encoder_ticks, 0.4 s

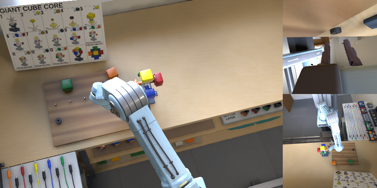R joints -18 65 1 90 -49 85 -37, 493 68 40, -49 -57 -66, 75 -66 0, 33. Torso joints 553. Base. Camera 82 234 1336, 36 -16 -92, -28 -96 6
1844,2784,2058,3071,1491,3015,1624,33,553,0,0,2048

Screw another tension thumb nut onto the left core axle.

1847,2811,2056,3054,1492,3001,1632,33,553,0,0,2048
